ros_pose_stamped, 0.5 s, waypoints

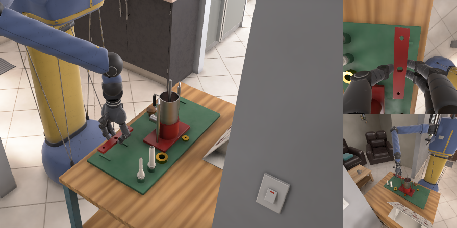R 742 -415 949, 1 0 -100, -100 0 -1, 26, tips 0 -25 176, 15 24 178, -15 24 178. Base. Camera 1561 -1261 2030, -42 65 -63, 82 57 5
pose: {position: {x: 0.7420, y: -0.4147, z: 0.9486}, orientation: {x: -0.708, y: 0.706, z: -0.003, w: 0.003}}
gripper: {position: 0.0259}
thumb: {thumb_x: 0.0000, thumb_y: -0.0246, thumb_z: 0.1757}
index: {index_x: 0.0152, index_y: 0.0237, index_z: 0.1778}
middle: {middle_x: -0.0152, middle_y: 0.0239, middle_z: 0.1778}
base: {forward: 0.0000, left: 0.0000, turn_left: 0.000}

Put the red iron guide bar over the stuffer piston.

pose: {position: {x: 0.7986, y: -0.3530, z: 1.1323}, orientation: {x: -0.708, y: 0.706, z: -0.001, w: 0.001}}
gripper: {position: 0.0108}
thumb: {thumb_x: 0.0000, thumb_y: -0.0006, thumb_z: 0.1659}
index: {index_x: 0.0152, index_y: 0.0044, index_z: 0.1708}
middle: {middle_x: -0.0152, middle_y: 0.0059, middle_z: 0.1710}
